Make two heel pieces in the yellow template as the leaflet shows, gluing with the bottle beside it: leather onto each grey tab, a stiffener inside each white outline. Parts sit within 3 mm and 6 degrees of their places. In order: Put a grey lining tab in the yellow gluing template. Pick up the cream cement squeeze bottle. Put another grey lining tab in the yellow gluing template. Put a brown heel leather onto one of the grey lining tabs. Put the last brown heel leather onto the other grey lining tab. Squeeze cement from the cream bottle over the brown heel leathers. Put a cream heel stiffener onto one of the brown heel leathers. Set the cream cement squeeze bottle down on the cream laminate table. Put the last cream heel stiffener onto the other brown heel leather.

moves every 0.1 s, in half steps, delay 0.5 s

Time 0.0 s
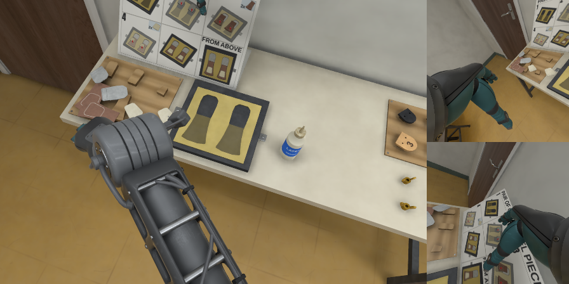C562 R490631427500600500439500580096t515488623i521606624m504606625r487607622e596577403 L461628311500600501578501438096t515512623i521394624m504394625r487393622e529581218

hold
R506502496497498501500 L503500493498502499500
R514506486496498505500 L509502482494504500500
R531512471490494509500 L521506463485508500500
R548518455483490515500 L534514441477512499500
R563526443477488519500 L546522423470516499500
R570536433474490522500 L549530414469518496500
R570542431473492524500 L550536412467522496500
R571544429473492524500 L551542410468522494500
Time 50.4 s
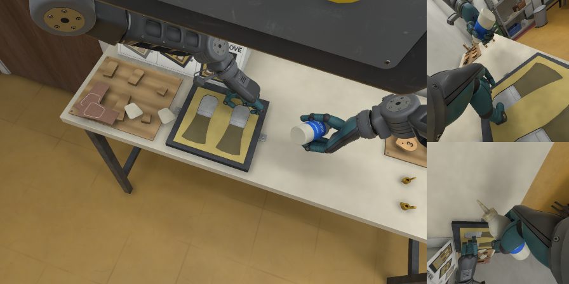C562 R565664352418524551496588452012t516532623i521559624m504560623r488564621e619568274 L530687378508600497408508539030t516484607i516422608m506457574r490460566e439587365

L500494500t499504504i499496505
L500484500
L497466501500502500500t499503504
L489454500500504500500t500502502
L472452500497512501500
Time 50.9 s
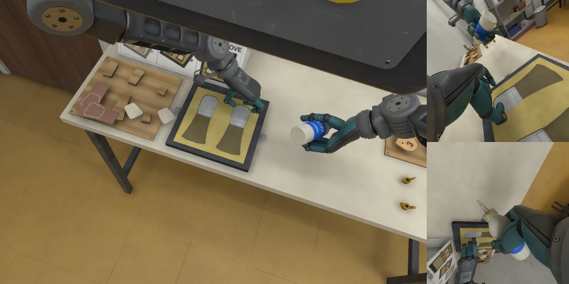C562 R565664352418525551496588452012t516532623i521559624m504560623r488564621e619568274 L530686378508600497408508539030t516484607i516422608m506457574r490460566e438587365

R497500501 L449458499496520505500
R487500506497500501500 L428472502493530506500
R472500510495502502500 L413484502493538506500
R444500521491504507500 L407494502493540506500
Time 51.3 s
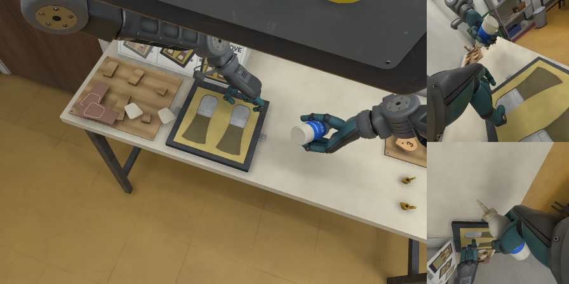C562 R565664352418525551496588452012t516532623i521559624m504560623r488564621e619568274 L529680378508600497409508540036t515488611i515418613m506457574r490460566e434586366

R420500528487506510500 L405498501493540508500
R402500536484506513500 L405500501494540509500
R397500537482508512500 L405500501494542509500
R396500538482508512500 L406500499496542509500
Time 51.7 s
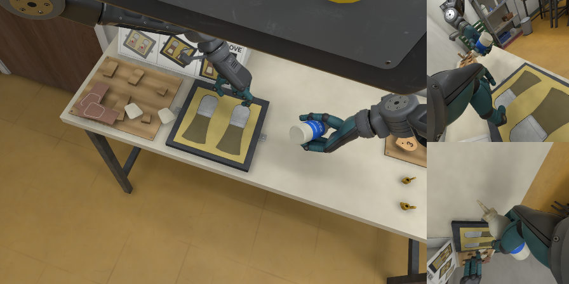C562 R563664353418525551495587451012t516532623i521559624m504560623r488564621e618569275 L516674378504600493417507556037t515489612i515418613m506457574r490460566e425582371

R395502538482508512500 L406502499496540511500
R396502540482508512500 L406502499497540512500
R395500538481506514500 L408500500497540512500
R395500538481506514500i499492497 L406500497498540510500
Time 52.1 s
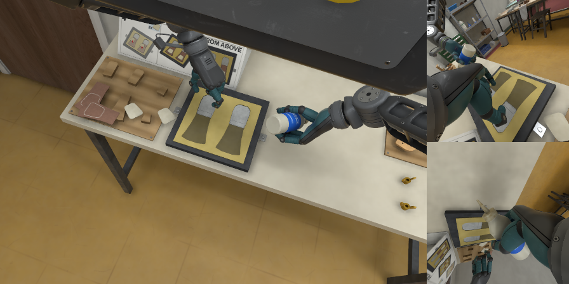C562 R545664360418523553486581443012t516532623i521559624m504560623r488564621e609577280 L497674378496599490436506577037t515489612i515418613m506457574r490460566e419577376

R395500538482508512500 L406500499498540510500
R395500538482508512500 L404500498498540510500
R395500538482508512500 L406500497500540511500
R396502538482508512500e431514559 L406500497503542510500
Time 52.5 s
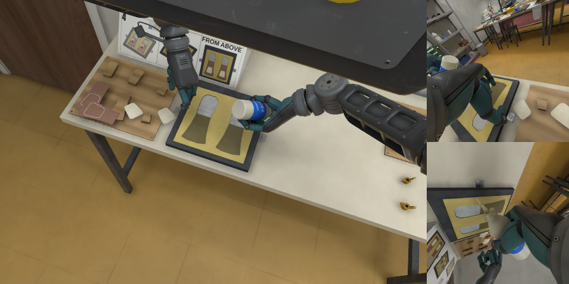C562 R524664367419523554476571434013t516532623i521559624m504560623r488564621e597585288 L477674377486598490460503591037t515489612i515418613m506457574r490460566e414572380

R397504537484508513500 L406502499503542510500
R404512535484506513500 L405510497503540510500
R413522530485506511500e434498568 L405520497503540510500
R437530522489504506500e457496569 L407532495503538510500
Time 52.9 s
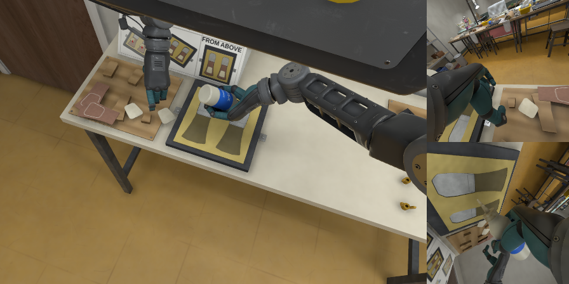C562 R503665374420522556466560428012t516532623i520557623m504560623r488563621e582590298 L458674377477597494486503599037t515489612i515418613m506457574r490460566e409568382

R465536512493502502500e476494559 L419540498503536508500
R490532504e488494541 L441546496504526506500
R498522499e494496526 L462544498502516505500
R501510498500500500500e503498514 L483534500501508503500
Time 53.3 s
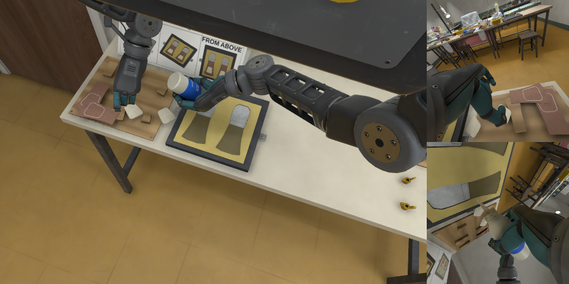C562 R483667381421521558457548424012t516532623i520557623m504560623r488563621e568591310 L438676376471596504514501599037t515489612i515418613m506457574r490460566e405564382

R504504501e507500509 L496524500
R502502501e505502504
Rt500510497i500494498 L500504500
L500500500
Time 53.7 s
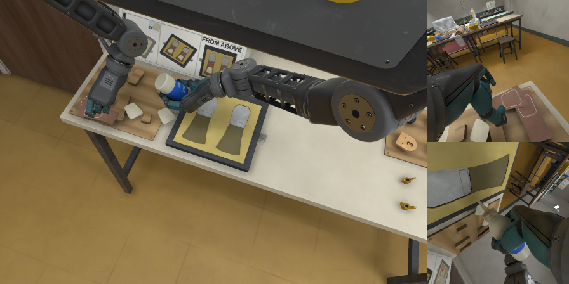C562 R478673383421522558456545423012t516532623i520557623m504560623r488563621e564589319 L425684376468594511533500594037t515489612i515418613m506457574r490460566e407566380

hold
hold
R500502500 L500502500501500503500
R500506500e503498510 L500506500502500507500
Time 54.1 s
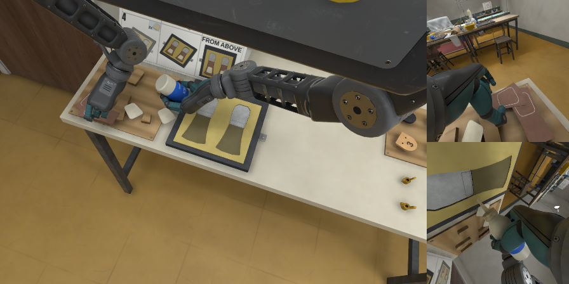C562 R478673383421521558456545423012t516532623i520557623m504560623r488563621e565589321 L425687376467594512534500594037t515489612i515418613m506457574r490460566e408568380

R502512501e502498518 L500514500504500510500
R504518501e496496522 L500518500506502513500
R502518501e489494522 L501522498504502512500
R500518500e487494523 L501522498503500510500
R499514502e492496520 L500522500502500505500
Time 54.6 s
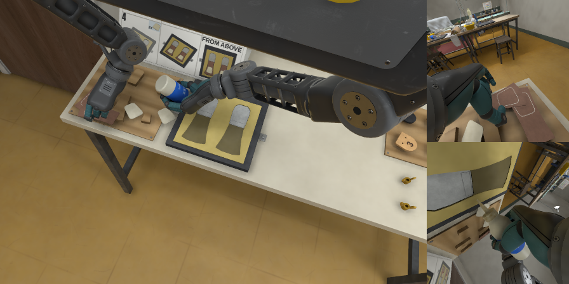C562 R478674383421521558456545423011t515532622i520557623m504560623r488563621e565589321 L425687376466593512534500594037t515489612i515418613m506457574r490460566e409569380

R500510500e497498514 L500520500
R505504498e507500505 L500514500
R510502497e513502499 L500508500
R517500496e521504495
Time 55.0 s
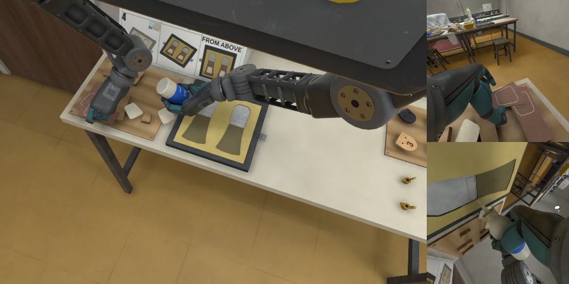C562 R478677383421521558456545423011t515532622i520557623m504560623r488563621e563588325 L424691376459590515535501594037t515489612i515418613m506457574r490460566e415573379

R517500494e524504493
R521500491e527504491
R518500492e526504493
R518500492e524502494
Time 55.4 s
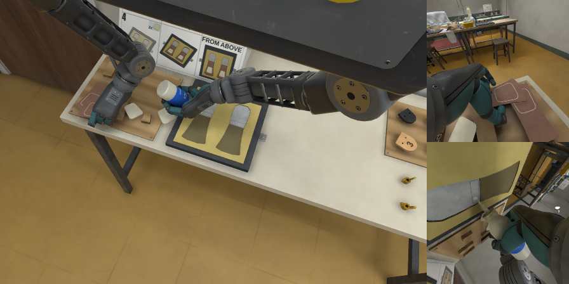C562 R479679383421521558456545423011t515532622i520557623m504560623r488563621e564588327 L424695376458589516535500594037t515489612i515418613m506457574r490460566e418575378

R517498494e524502494
R517494496
R517488496
R528486490
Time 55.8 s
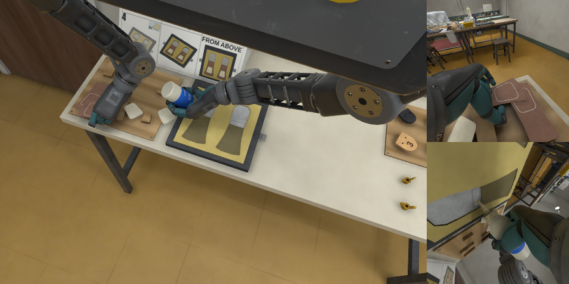C562 R483679381421521558456545423011t515532622i520557623m504560623r488563621e569589326 L424695376458589516535500594037t515489612i515418613m506457574r490460566e418575378

R543486483t502510498i500495499
R556494477
R560502479
R555512481
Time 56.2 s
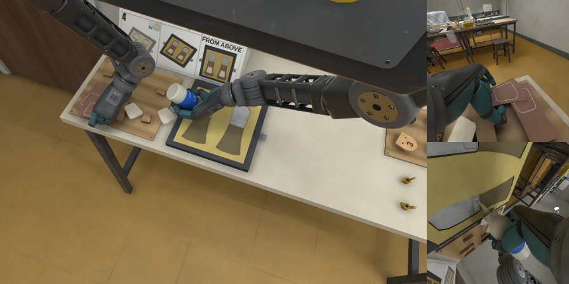C562 R486678380421521558456545423011t515532622i520557623m504560623r488563621e574589324 L424695376458589516535500594037t515489612i515418613m506457574r490460566e418575378

R546514486
R530512490
R515506495
R510502497
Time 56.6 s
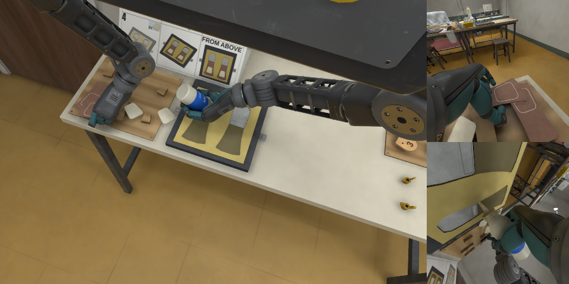C562 R495676377421522558456545423012t516532623i521558623m504560623r488563621e584590318 L424695376458589516535500594037t515489612i515418613m506457574r490460566e418575378

R513500494
R517500494
R518500492
R519500495
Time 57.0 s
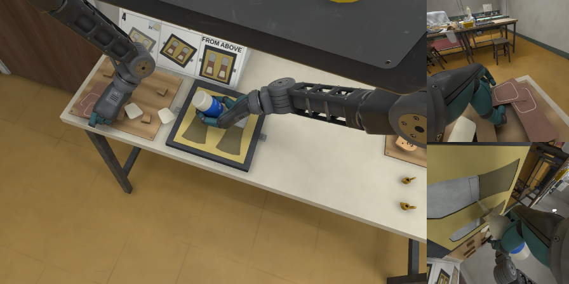C562 R503678375421521558456545423012t516532623i521558623m504560623r488563621e587589316 L424695376458589516535500594037t515489612i515418613m506457574r490460566e418575378

R517500494
R517500494
R512498496
R508492497
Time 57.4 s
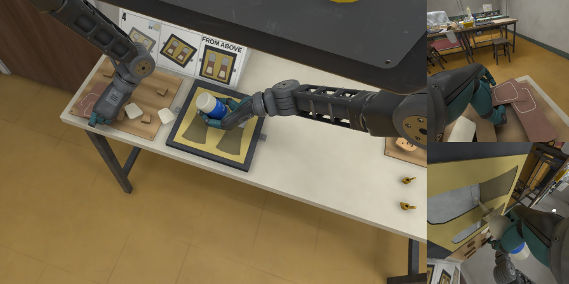C562 R505679374421521558456545423012t516532623i521558623m504560623r488563621e588589315 L424695376458589516535500594037t515489612i515418613m506457574r490460566e418575378

R503486499
R500482500
R500482500
R500488500
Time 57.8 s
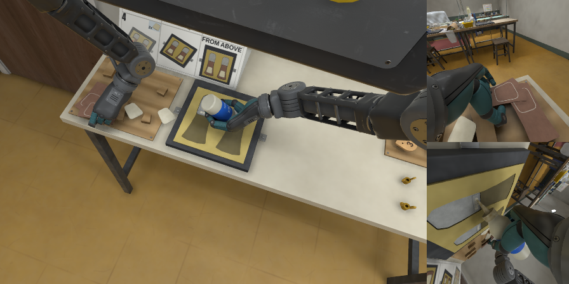C562 R509679373421521558456545423012t516532623i521558623m504560623r488563621e590589313 L424695376458589516535500594037t515489612i515418613m506457574r490460566e418575378

hold
hold
hold
Lt501494495i501505495
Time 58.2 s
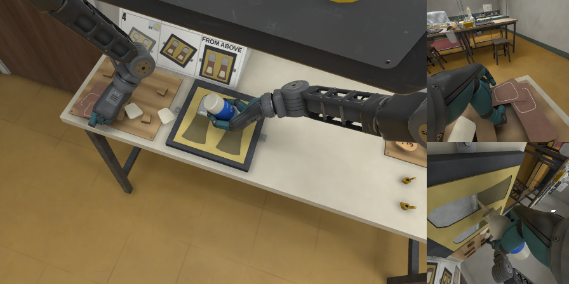C562 R510676372421521558456545423012t516532623i521558623m504560623r488563621e594588312 L424695376458589516535500594037t515489612i515418613m506457574r490460566e418575378

hold
Li501504496
Lt500496498i500503499
Lt500499499
Lt500498499i500503499m500500498r500500498
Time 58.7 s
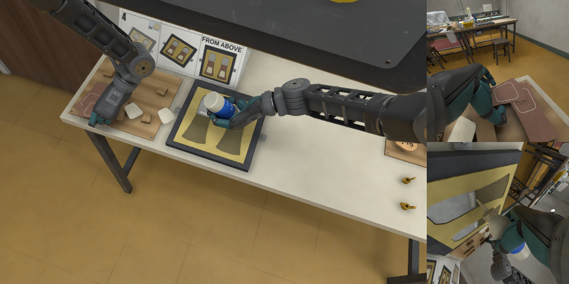C562 R510675372421521558456546423012t516532623i521558623m504560623r488563621e594588311 L424695376458589516535500594036t515489612i515418612m506457574r490460566e418575378

Lm500500497r500500497
Lm500500497
Lm500500497r500500497
Lm500500497
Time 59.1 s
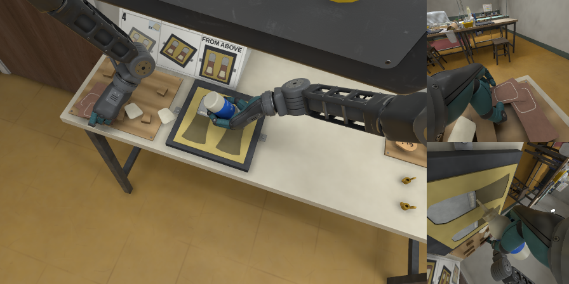C562 R510675372421521558456546423012t516532623i521558623m504560623r488563621e594588311 L424695376458589516535500594027t516482607i516424608m506457574r490460566e418575378

hold
hold
R500498500
R503492499 L500492500
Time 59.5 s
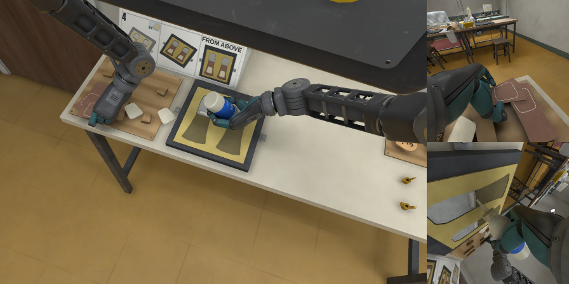C562 R510675372421521558456546423012t516532623i521558623m504560623r488563621e594588311 L424695376458589516535500594027t517482607i516423608m506456571r490460563e418575378

R510484496501498498500 L500482500
R532470489507496492500 L500464500
R555458481515494489500 L501450498
R583458470521492485500 L505440498500498500500
R598464464526490482500 L512438498500492500500
R608478461528488479500 L526442500500482500500
